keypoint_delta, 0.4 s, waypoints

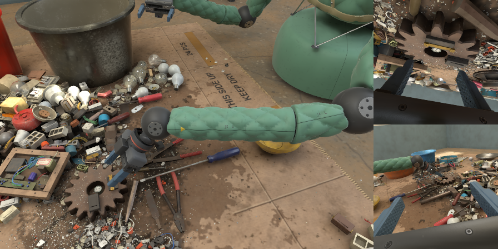R -141 416 1065, -14 7 -99, -99 -9 14, 110. L -230 612 445, -69 68 -24, 32 0 -95, 72. Camera 700, -1 69 72, 100 2 0

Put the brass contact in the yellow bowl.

R500500500500500500500500500 L490540497498500504501500496
